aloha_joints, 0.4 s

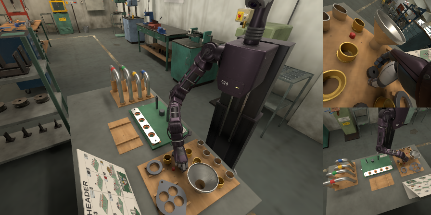R joints 20 25 -50 95 44 -53 -21, 406 -3 30, -1 0 -100, 45 89 0, 41, tips 13 12 104, 20 67 106, 5 66 105, -8 34 56, -18 33 51. Torso joints 761. Base. Camera 785 266 741, -53 -60 -60, -76 65 1
[0.346, 0.444, -0.880, 1.653, 0.766, -0.933, -0.359, 0.51, 0.013, 0.012, 0.104, 0.020, 0.067, 0.106, 0.005, 0.066, 0.105, -0.008, 0.034, 0.056, -0.018, 0.033, 0.051, 0.761, 0.000, 0.000, 0.000]

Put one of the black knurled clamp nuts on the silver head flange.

[0.340, 0.435, -0.887, 1.611, 0.770, -0.898, -0.384, 0.35, 0.013, 0.019, 0.104, 0.020, 0.058, 0.106, 0.005, 0.059, 0.105, -0.009, 0.034, 0.056, -0.018, 0.033, 0.051, 0.761, 0.000, 0.000, 0.000]
